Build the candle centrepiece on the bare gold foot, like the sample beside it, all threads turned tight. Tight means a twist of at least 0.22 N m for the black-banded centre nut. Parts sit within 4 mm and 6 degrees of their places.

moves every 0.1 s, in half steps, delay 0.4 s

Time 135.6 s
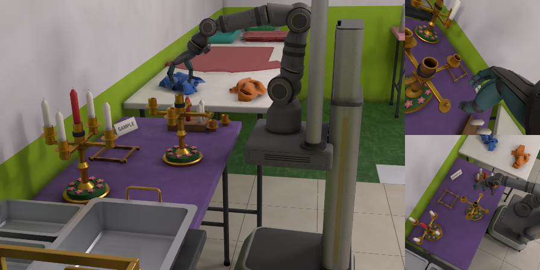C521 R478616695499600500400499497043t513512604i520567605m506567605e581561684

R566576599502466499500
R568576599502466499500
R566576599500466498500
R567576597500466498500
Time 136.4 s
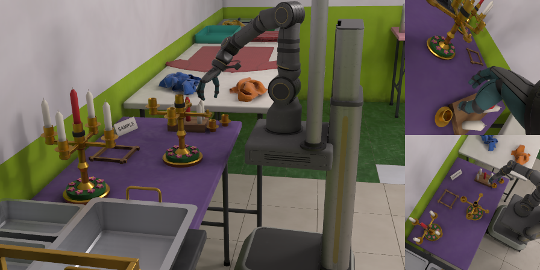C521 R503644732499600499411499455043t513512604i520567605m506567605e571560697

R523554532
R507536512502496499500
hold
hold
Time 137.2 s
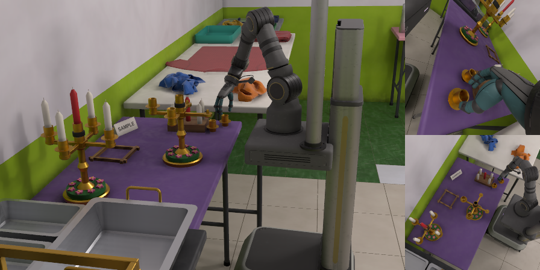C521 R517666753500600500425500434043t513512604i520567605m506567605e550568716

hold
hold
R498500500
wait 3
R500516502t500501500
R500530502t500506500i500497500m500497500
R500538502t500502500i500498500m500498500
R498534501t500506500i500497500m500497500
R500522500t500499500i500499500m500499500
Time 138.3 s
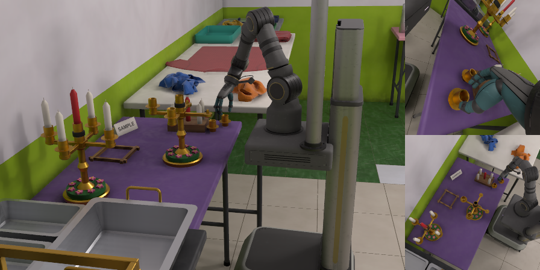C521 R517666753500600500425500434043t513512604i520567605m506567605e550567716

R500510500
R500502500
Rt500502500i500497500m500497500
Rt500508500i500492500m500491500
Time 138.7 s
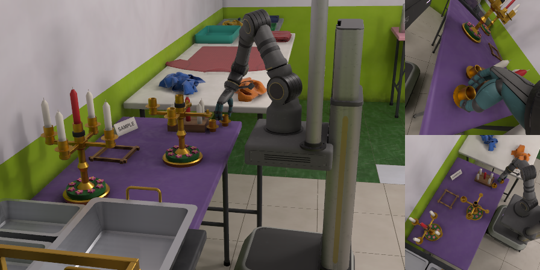C521 R517673753500600500425500434036t513516604i520565605m506565605e547570719

Rt500501500i500499500m500499500
Rt501507499i500497499m500497499
Rt500502500i500496500m500496500
Rt500504500i500496500
Rt500499500i500501500m499500500
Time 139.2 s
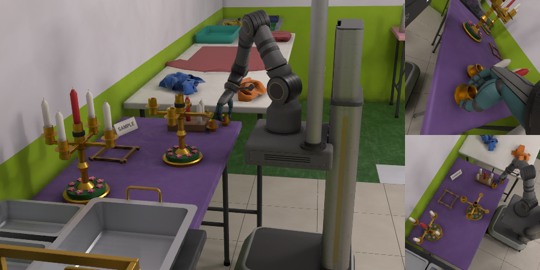C521 R517673753500600500425500434032t513517604i520562605m506562605e547570720

Rt501507499i500500499m499499499
Rt501515497i499496499m499496498
Rt502519495i499492498m500492497
Rt501516495
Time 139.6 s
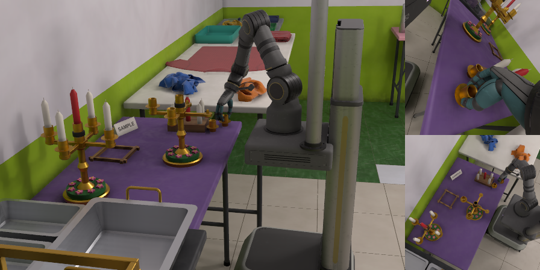C521 R517673753500600500425500434026t513519604i520558605m506558606e547570719

Rt501516495i499489498m500490497
hold
Ri499490498
Rt501517495
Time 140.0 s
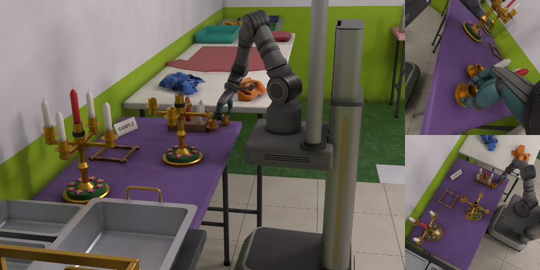C521 R517673753500600500425500434023t513523604i520559605m505558605e547570720

hold
R498496500
R497478495
R496456484500498500500
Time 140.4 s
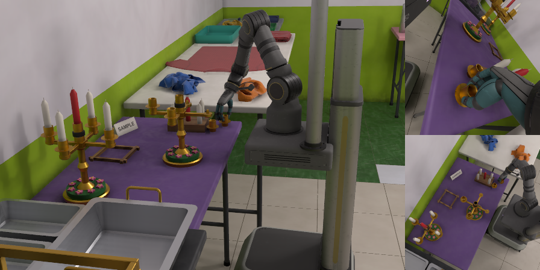C521 R517673753500600500425500434022t513522604i520558605m505557605e547570719

R492436457500492500500
R485426426500484500500
R479420402500478500500
R477416391498476500500
R478416388498476500500
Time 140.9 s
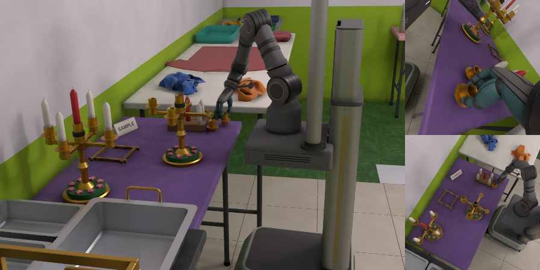C521 R517670752500600500425500434022t513522604i520558605m505557605e549569717

R478418388498476500500
R477422385498476500500
R475424383498476500500
R474430378498476500500
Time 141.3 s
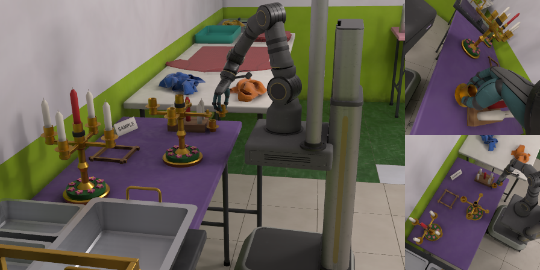C521 R514655736500600501434500425022t513522604i520558605m505557605e561562704

R473432376498476500500
R473438374498476500500t500517495
R472444372498476501500
R472450370498476501500
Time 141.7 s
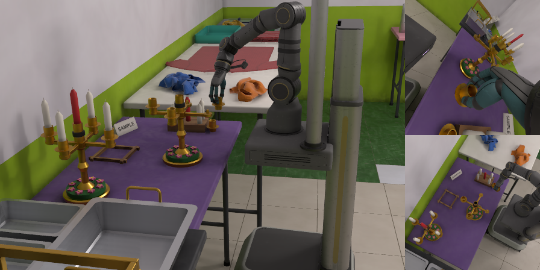C521 R509641714500600501446501416022t513522604i520558605m505557605e575560693

R472454370498478501500
R473458376498478500500
R476466389498480500500
R481488417498486500500
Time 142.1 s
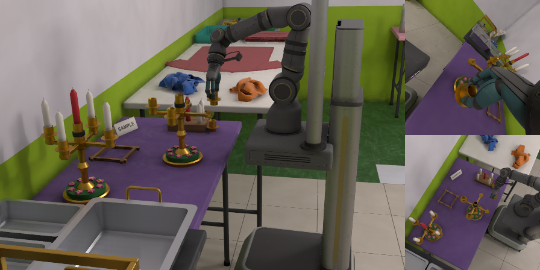C521 R505629691500600501459501409022t513522604i520558605m505557605e583561690

R488508450498492500500
R493514478498496501500
hold
R498500500
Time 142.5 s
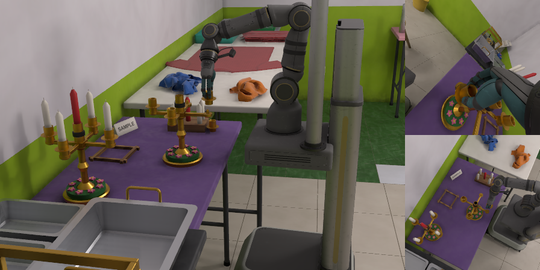C521 R500621668500600501473501404022t513522604i520558605m505557605e581561691

R498498501498500500500
hold
R500500502
hold
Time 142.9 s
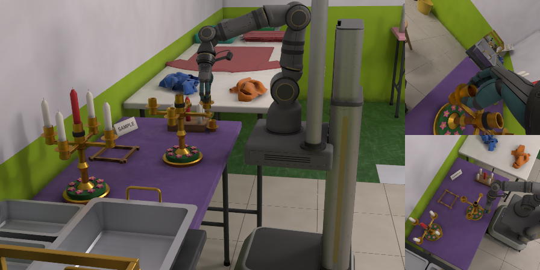C521 R499623661500600500476500403022t513522604i520558605m505557605e579560691

hold
hold
R500500502
R501504504497500497500
R502506507
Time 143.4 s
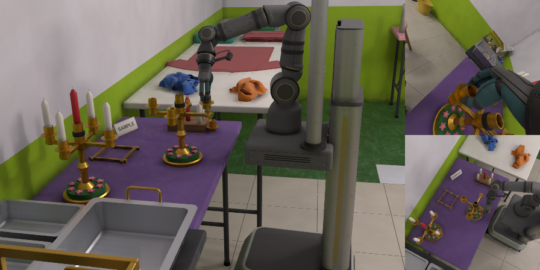C521 R499623661500600500476500403022t513522604i520558605m505557605e578560691

R502510507497502497500
R501510504
R500510502
R500510502
R500512502
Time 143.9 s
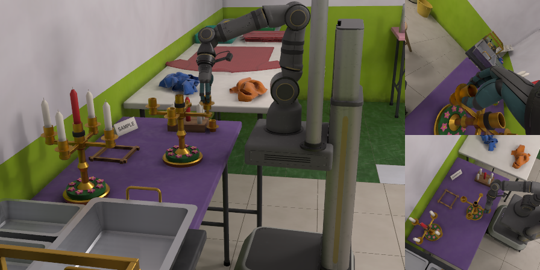C521 R499624661501600498476499403022t513522604i520558605m505557605e578560691

R500512502
R498512501
R498510501
R500510502
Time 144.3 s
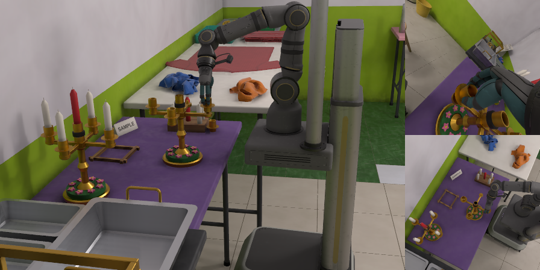C521 R499626662501600498476498403022t513522604i520558605m505557605e578560691

R500508500
R500498502
hold
hold
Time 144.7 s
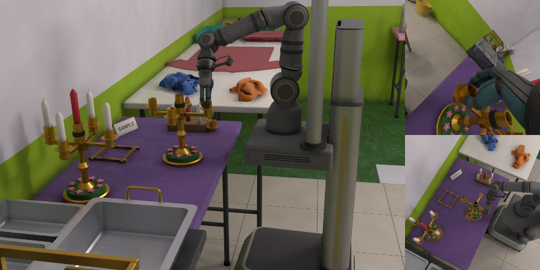C521 R499628662501600498476498403022t513523604i520558605m505557605e577560691

hold
hold
hold
Rt501514496i498492498m500492498
R500500500t500506499i499497499m500497499
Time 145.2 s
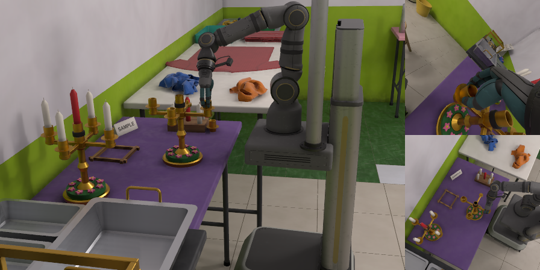C521 R499628662501600498476498403022t512522604i520557605m505557605e577560691

Rt500499500i500501500m500501500
Rt500499500
Rt500499500i500502500m500502500
Rt500498500i500502500m500502500
Rt500495500i500505500m500505500
hold
Ri500502500m500503500
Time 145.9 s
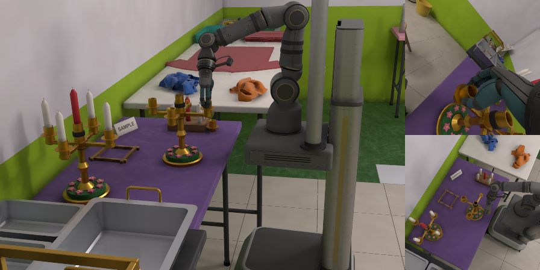C521 R499628662501600498476498403026t512521604i520559605m505559605e577560691

hold
R500498502t501498500i500501500
R499482506t501496500i500503500m501503500
R499462512
